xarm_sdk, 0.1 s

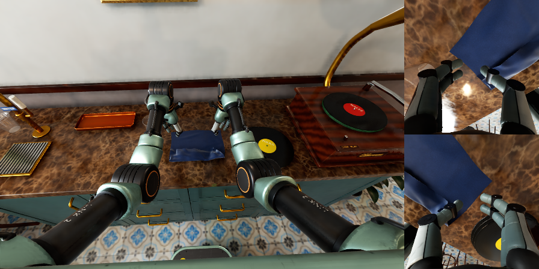R 625 -106 973, 4 5 -100, 71 -71 -1, 32, tips 0 -25 145, 12 24 146, -12 24 147. L 624 110 972, 4 -5 -100, -71 -71 1, 32, tips 0 25 145, 12 -24 147, -12 -24 147. Base. Camera 130 -3 1559, 62 -2 -78, -4 -100 0
right.set_servo_cartesian([624.6, -105.6, 972.7, -179.4, -3.6, 45.1])
right.set_gripper_position(213)
right.move_thumb(0.0, -24.8, 145.4)
right.move_index(11.5, 23.9, 146.5)
right.move_middle(-11.5, 23.8, 146.5)
left.set_servo_cartesian([623.8, 110.3, 972.3, 179.6, -3.5, -45.1])
left.set_gripper_position(215)
left.move_thumb(0.0, 25.0, 145.4)
left.move_index(11.5, -23.9, 146.6)
left.move_middle(-11.5, -24.1, 146.7)
base.move(0.0, 0.0, 0.0)

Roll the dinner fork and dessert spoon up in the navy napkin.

right.set_servo_cartesian([632.9, -99.0, 960.6, -179.7, -2.5, 45.1])
right.move_thumb(0.0, -24.9, 145.3)
right.move_index(11.5, 24.3, 146.4)
right.move_middle(-11.5, 23.6, 146.4)
left.set_servo_cartesian([631.8, 108.2, 959.3, 179.9, -2.4, -45.1])
left.set_gripper_position(213)
left.move_thumb(0.0, 24.7, 145.3)
left.move_index(11.5, -24.3, 146.6)
left.move_middle(-11.5, -24.2, 146.7)
